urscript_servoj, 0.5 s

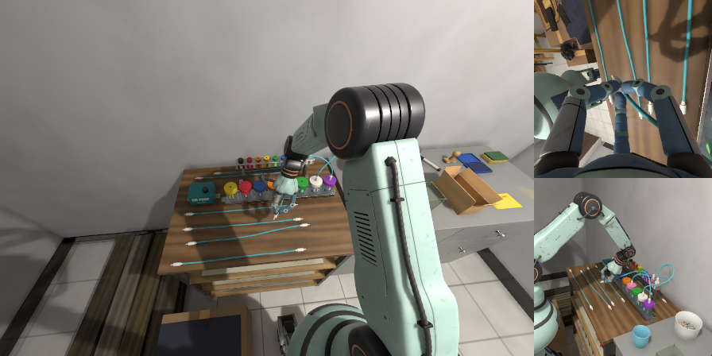R joints -6 38 98 19 62 36, 407 119 923, -41 26 -87, 63 -61 -48, 6, tips 0 -15 146, 9 1 143, -9 1 143. Torso joints 303. Base. Head -6 50. Camera 47 202 1552, 64 -7 -77, -11 -99 0
servoj([-0.1014, 0.6700, 1.7186, 0.3394, 1.0873, 0.6258])
rq_move(244)
set_thumb([0.000, -0.015, 0.146])
set_index([0.009, 0.001, 0.143])
set_middle([-0.009, 0.001, 0.143])
set_torso([0.303])
set_base([0.000, 0.000, 0.0000])
set_head([-0.1052, 0.8718])

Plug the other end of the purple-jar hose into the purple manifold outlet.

servoj([-0.2173, 0.6061, 1.4565, 0.0027, 1.1300, 1.1295])
rq_move(255)
set_thumb([0.000, -0.013, 0.146])
set_index([-0.007, -0.001, 0.134])
set_middle([0.007, -0.002, 0.133])
